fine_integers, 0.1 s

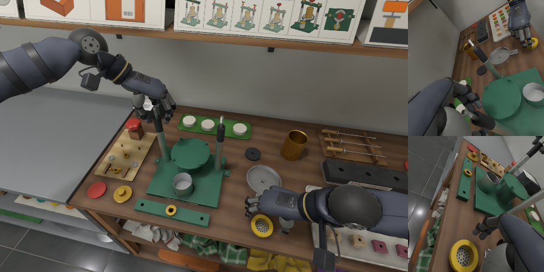R 334 -130 48, 0 0 -100, 44 90 0, 72, tips 15 4 124, 24 90 126, 6 90 126, -9 40 66, -21 39 60. L 519 184 211, -2 -3 -100, -25 97 -2, 32, tips 14 -23 124, 24 -70 126, 6 -70 125, -10 -41 65, -22 -39 59. Base. Camera 130 9 572, 68 8 -73, 11 -99 0
33404,-12997,4810,7003,30591,68,7151,1486,363,12447,2384,8996,12568,643,9032,12558,-943,3987,6626,-2081,3943,5985,51913,18436,21093,3851,-30904,366,3195,1449,-2343,12415,2365,-7033,12574,593,-7043,12522,-1022,-4082,6497,-2162,-3948,5867,0,0,0

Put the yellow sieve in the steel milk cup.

33406,-12949,4454,7004,30589,67,7180,1489,340,12446,2378,8934,12566,641,9052,12560,-944,3991,6604,-2060,3942,5992,51869,18431,21584,3853,-30906,371,3202,1450,-2354,12415,2363,-7049,12578,590,-7050,12519,-1024,-4080,6558,-2101,-3956,5943,1,0,3
